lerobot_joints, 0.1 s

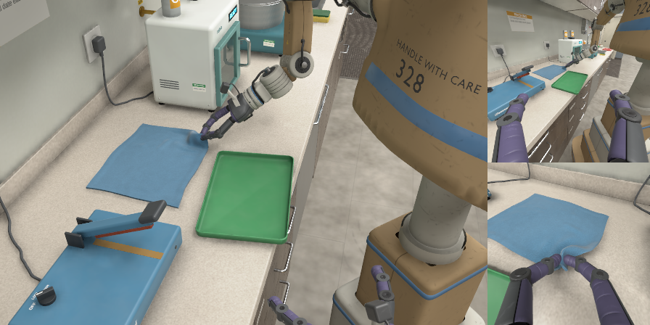R joints -44 74 -39 100 54 -20 168, 238 -582 39, 76 -29 -58, -35 -94 0, 1, tips 0 -19 145, 0 -1 144. L joints 61 42 -72 76 -55 55 120, 377 114 241, -23 -95 -20, -97 22 7, 126, tips 0 75 146, 0 -74 147. Torso joints 675. Camera 671 411 765, -39 -69 -61, -87 49 0
{"right_j1.pos": -44.4, "right_j2.pos": 74.1, "right_j3.pos": -39.3, "right_j4.pos": 100.0, "right_j5.pos": 53.7, "right_j6.pos": -20.2, "right_j7.pos": 167.5, "right_grip.pos": 1, "right_thumb_x.pos": 0.0, "right_thumb_y.pos": -18.8, "right_thumb_z.pos": 144.7, "right_index_x.pos": 0.0, "right_index_y.pos": -1.3, "right_index_z.pos": 144.1, "left_j1.pos": 61.2, "left_j2.pos": 41.9, "left_j3.pos": -72.1, "left_j4.pos": 75.8, "left_j5.pos": -54.6, "left_j6.pos": 55.0, "left_j7.pos": 120.4, "left_grip.pos": 100, "left_thumb_x.pos": 0.0, "left_thumb_y.pos": 74.6, "left_thumb_z.pos": 146.0, "left_index_x.pos": 0.0, "left_index_y.pos": -74.1, "left_index_z.pos": 146.5, "t1.pos": 674.6}

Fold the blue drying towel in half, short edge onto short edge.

{"right_j1.pos": -41.5, "right_j2.pos": 78.1, "right_j3.pos": -36.8, "right_j4.pos": 104.6, "right_j5.pos": 48.9, "right_j6.pos": -25.4, "right_j7.pos": 168.4, "right_grip.pos": 0, "right_thumb_x.pos": 0.0, "right_thumb_y.pos": 7.5, "right_thumb_z.pos": 132.0, "right_index_x.pos": 0.0, "right_index_y.pos": -33.5, "right_index_z.pos": 118.6, "left_j1.pos": 61.2, "left_j2.pos": 42.0, "left_j3.pos": -72.1, "left_j4.pos": 76.0, "left_j5.pos": -54.6, "left_j6.pos": 54.9, "left_j7.pos": 120.4, "left_grip.pos": 100, "left_thumb_x.pos": 0.0, "left_thumb_y.pos": 74.6, "left_thumb_z.pos": 146.0, "left_index_x.pos": 0.0, "left_index_y.pos": -74.1, "left_index_z.pos": 146.5, "t1.pos": 674.7}
